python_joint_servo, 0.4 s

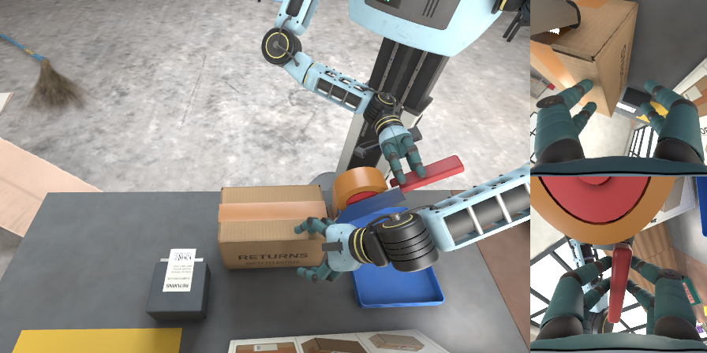R joints 38 6 -103 97 -59 -55 -52, 350 217 266, 70 72 0, -35 34 -87, 15, tips 19 -13 129, 19 18 131, -19 14 131, -19 -17 131. L joints 63 39 -84 67 -71 49 63, 574 139 165, 16 -59 -79, 65 66 -36, 67, tips 19 41 131, 19 -42 131, -19 -41 131, -19 41 131. Torso joints 841. Base. Camera 823 241 739, -45 -41 -79, -68 73 1
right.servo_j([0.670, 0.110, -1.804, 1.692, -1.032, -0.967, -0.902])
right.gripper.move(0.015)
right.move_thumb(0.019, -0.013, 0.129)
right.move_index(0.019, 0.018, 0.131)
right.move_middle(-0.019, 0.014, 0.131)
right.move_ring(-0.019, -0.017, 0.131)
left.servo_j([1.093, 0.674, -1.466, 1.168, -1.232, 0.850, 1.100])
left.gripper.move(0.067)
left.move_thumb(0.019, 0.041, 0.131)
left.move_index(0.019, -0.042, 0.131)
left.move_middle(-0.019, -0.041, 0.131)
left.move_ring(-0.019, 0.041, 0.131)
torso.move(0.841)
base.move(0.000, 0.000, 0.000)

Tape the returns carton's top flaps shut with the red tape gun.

right.servo_j([0.666, 0.099, -1.829, 1.630, -1.071, -0.970, -0.868])
right.gripper.move(0.001)
right.move_thumb(0.019, 0.008, 0.118)
right.move_index(0.019, -0.026, 0.101)
right.move_middle(-0.019, -0.026, 0.101)
right.move_ring(-0.019, 0.025, 0.101)
left.servo_j([1.090, 0.672, -1.478, 1.173, -1.254, 0.833, 1.101])
left.gripper.move(0.052)
left.move_index(0.019, -0.032, 0.132)
left.move_ring(-0.019, 0.042, 0.131)
